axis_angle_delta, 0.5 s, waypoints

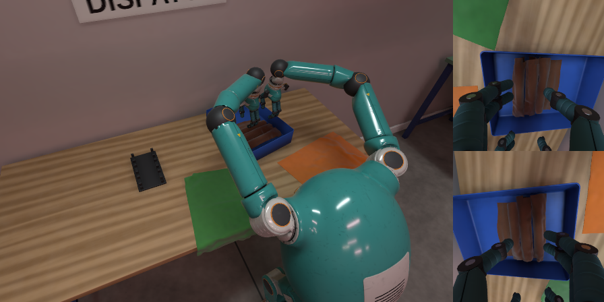R 595 -95 176, 14 1 -99, -98 -12 -14, 48, tips 0 -33 145, 12 32 147, -12 32 147. L 577 27 180, 14 1 -99, 98 13 14, 48, tips 0 33 145, 12 -32 147, -12 -32 147. Base. Camera -237 540 977, 62 -31 -72, -44 -90 1

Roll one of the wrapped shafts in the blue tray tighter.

right position: 6.5 0.0 -5.4; rotation: 0.05 -0.99 -0.12 3.4; gripper: 4.9; thumb: 0.0 0.0 0.0; index: 0.0 0.0 0.0; middle: 0.0 0.0 0.0
left position: 7.2 -1.8 -5.5; rotation: 0.05 -0.99 -0.13 3.6; gripper: 4.9; thumb: 0.0 0.0 0.0; index: 0.0 0.0 0.0; middle: 0.0 -0.1 0.0
base: 0.0 0.0 0.0
